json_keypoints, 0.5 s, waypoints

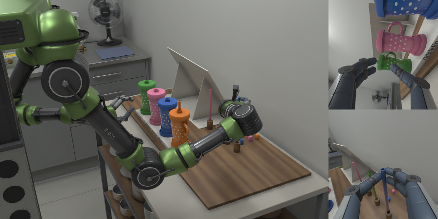R 692 -123 1128, 70 69 -19, 70 -71 0, 5, tips 0 -10 145, 12 11 147, -12 12 146. L 386 235 1040, 93 34 13, 13 4 -99, 29, tips 0 24 146, 12 -23 147, -12 -23 147. Base. Camera -38 -1155 1698, 35 83 -43, 91 -40 -4
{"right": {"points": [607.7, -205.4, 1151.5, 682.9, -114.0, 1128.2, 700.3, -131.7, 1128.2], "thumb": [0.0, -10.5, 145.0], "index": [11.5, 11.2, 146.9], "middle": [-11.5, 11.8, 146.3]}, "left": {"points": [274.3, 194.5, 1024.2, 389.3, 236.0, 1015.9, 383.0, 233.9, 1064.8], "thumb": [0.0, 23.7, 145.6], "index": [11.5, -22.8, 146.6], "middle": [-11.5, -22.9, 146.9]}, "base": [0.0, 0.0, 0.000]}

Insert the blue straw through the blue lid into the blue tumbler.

{"right": {"points": [528.6, -87.4, 1276.3, 610.3, -1.9, 1253.8, 623.6, -16.9, 1253.8], "thumb": [0.0, -1.8, 141.4], "index": [11.5, 2.6, 143.3], "middle": [-11.5, 5.0, 143.7]}, "left": {"points": [273.9, 194.9, 1024.3, 388.9, 236.4, 1015.8, 382.6, 234.3, 1064.9], "thumb": [0.0, 23.9, 145.6], "index": [11.5, -23.0, 146.8], "middle": [-11.5, -22.8, 147.0]}}
